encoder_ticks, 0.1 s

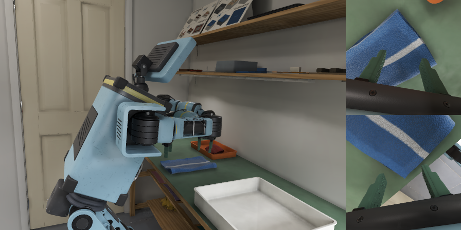R joints 113 -10 -95 99 -101 77 -32, 328 170 892, 6 18 -98, -62 -76 -18, 63. L joints 119 28 -102 82 -84 82 -87, 562 156 893, -5 1 -100, 64 -77 -4, 59. Torso joints 412. Base. Camera -183 -1039 1341, 40 90 -17, 92 -40 4
3330,1940,962,3169,903,2923,1687,63,3401,2364,888,2984,1093,2983,1062,59,412,0,0,2048

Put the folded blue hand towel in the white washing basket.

3329,1934,967,3181,892,2948,1870,63,3402,2338,893,2953,1108,2993,1215,59,412,0,0,2048
